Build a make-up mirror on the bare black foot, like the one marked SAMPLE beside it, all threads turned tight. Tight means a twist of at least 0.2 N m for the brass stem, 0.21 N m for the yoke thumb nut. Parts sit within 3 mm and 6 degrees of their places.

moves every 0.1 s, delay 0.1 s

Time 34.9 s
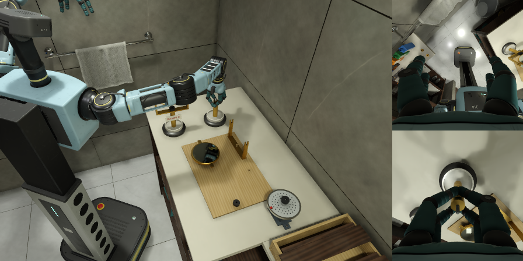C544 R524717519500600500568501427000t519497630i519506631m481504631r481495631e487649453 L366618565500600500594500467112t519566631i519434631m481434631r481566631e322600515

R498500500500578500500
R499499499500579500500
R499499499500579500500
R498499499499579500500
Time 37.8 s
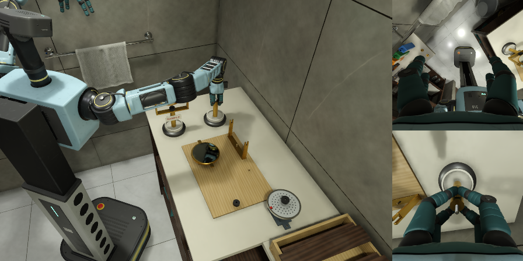C544 R524718519500600500472500596000t519492630i519508630m481507630r481492631e487648453 L366618565500600500594500467112t519566631i519434631m481434631r481566631e322600514

R499499499500422500500
R499499499500421500500t500499500
R499499499500421500500
R498499499500421500500e499500502
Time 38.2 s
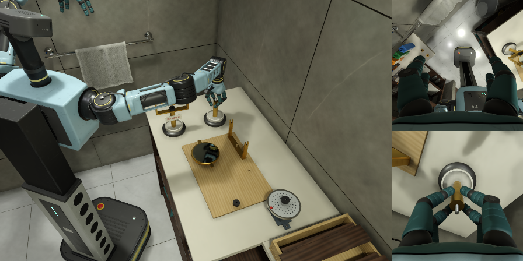C544 R524718519500600500410500544009t518487631i519512631m481512631r481488631e487649453 L366618565500600500594500467112t519566631i519434631m481434631r481566631e322600514

R498499499500421500500
R498498499501421500500
R498498500501421500500
R499499499501421500500
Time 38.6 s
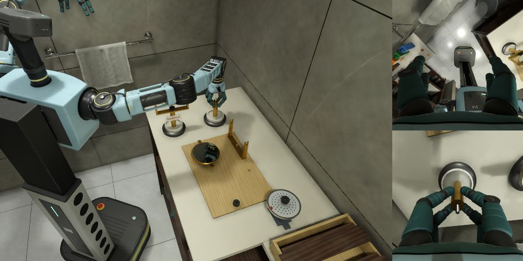C544 R524717519500600500412500452009t518487631i519512631m481513631r481487631e487649453 L366618565500600500594500467112t519566631i519434631m481434631r481566631e322600514

R499499499500421499500
R499499499500421499500
R498499499500421499500
R498499499500421500500e499500502
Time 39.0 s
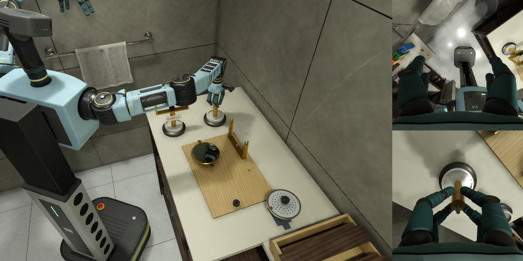C544 R524718519500600500479500402009t518487631i519512631m481513631r481487631e488650452 L367618565500600500594500467112t519566631i519434631m481434631r481566631e322600514

R498499499500421500500
R499499499500421500500
R499499499500421500500
R499499499500421500500
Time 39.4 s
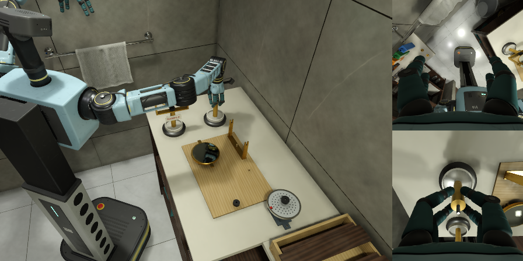C544 R524718519500600500559500419009t518487631i519512631m481513631r481487631e488650452 L366618565500600500594500467112t519566631i519434631m481434631r481566631e321600514

R498498499500421500500
R498499499500421500500
R498499499500421500500
R499499499500421501500e498500504
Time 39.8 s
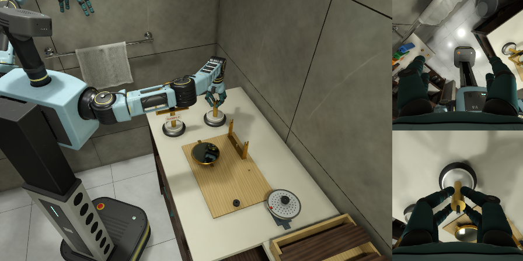C544 R524718519500600500598500481009t518487631i519512631m481513631r481487631e488651452 L366618565500600500594500467112t519566631i519434631m481434631r481566631e321600514

R499499499500421501500
R499499500500425500500
R499498499500444500500
R498499499500467500500
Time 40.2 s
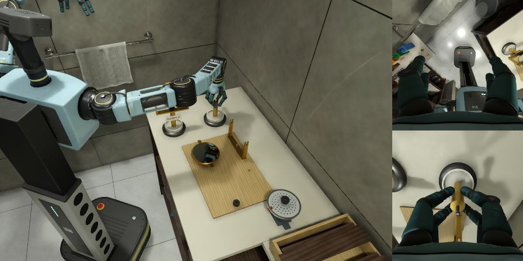C544 R524718519500600500576500565009t518487631i519512631m481513631r481487631e488651452 L366618565500600500594500467112t519566631i519434631m481434631r481566631e322600514

hold
R498499499
hold
hold
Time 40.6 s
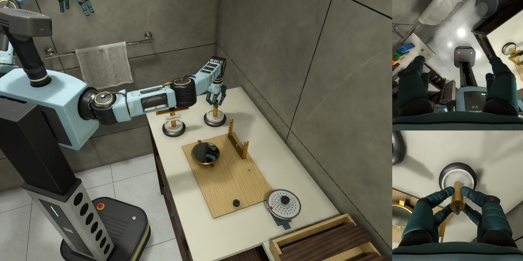C544 R524718519500600500567501574009t518487631i519512631m481513631r481487631e488651452 L366618565500600500594500467112t519566631i519434631m481434631r481566631e322600514

R499499499500502500500t500505500i500495500m500495500r500505500
R499499499500504500500
R499499499500506500500t500505500i500495500m500495500
R499499499500507500500t500505500i500495500m500495500r500505500
R499499499500507500500t500503499i500496499m500496499r500504499
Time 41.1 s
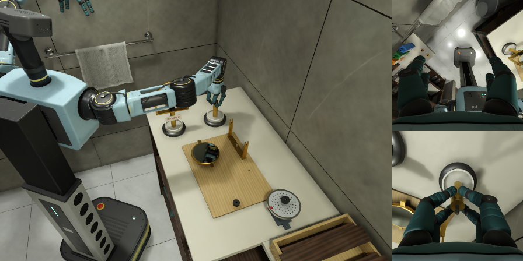C544 R524718519499600500570501571000t518492631i519508631m481508631r481492631e488651452 L366618565500600500594500467112t519566631i519434631m481434631r481566631e322600514

R498499499500510499500t500511495i500484492m500484492r500516492
R498499499500518499500t500518490i500474484m500474484r500526484
R499498499500529499500t500520488i500471481m500472481r500529481
R499498499501546500500t500519489m500472482
